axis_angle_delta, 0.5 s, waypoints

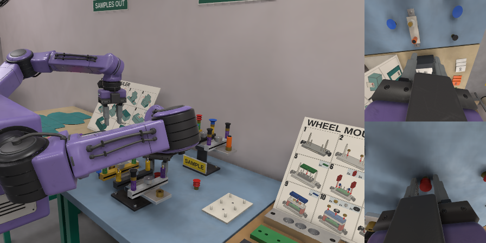R 516 -92 20, 0 0 -100, 55 -84 0, 36. L 493 147 171, 0 -1 -100, -96 27 0, 38. Base. Camera -80 -779 477, 69 67 -27, 70 -71 4

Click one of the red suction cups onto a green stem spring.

right position: 0.0 0.0 0.0; rotation: 0.66 -0.69 -0.31 0.1; gripper: 0.0
left position: 0.0 0.0 0.0
base: 0.0 0.0 0.0
